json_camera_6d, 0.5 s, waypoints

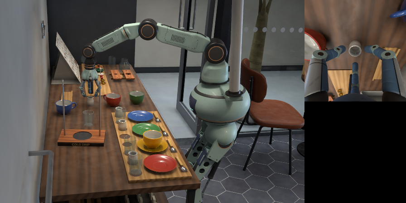R -358 -47 2122, -5 93 37, -95 -16 27, 54, tips 0 -36 147, 30 17 147, -31 18 147. Base. Camera 834, 5 -93 -37
{"arm": {"position": [-0.358, -0.047, 2.122], "rotation": [-0.308, 0.334, -0.891, -0.950, -0.159, 0.269], "gripper": 0.054, "thumb": [0.000, -0.036, 0.147], "index": [0.030, 0.017, 0.147], "middle": [-0.031, 0.018, 0.147]}, "base": [0.000, 0.000, 0.000]}

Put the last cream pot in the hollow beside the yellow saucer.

{"arm": {"position": [-0.361, -0.027, 2.130], "rotation": [-0.317, 0.337, -0.887, -0.947, -0.167, 0.275], "gripper": 0.054, "thumb": [0.000, -0.035, 0.147], "index": [0.030, 0.017, 0.147], "middle": [-0.031, 0.017, 0.147]}, "base": [0.000, 0.000, 0.000]}
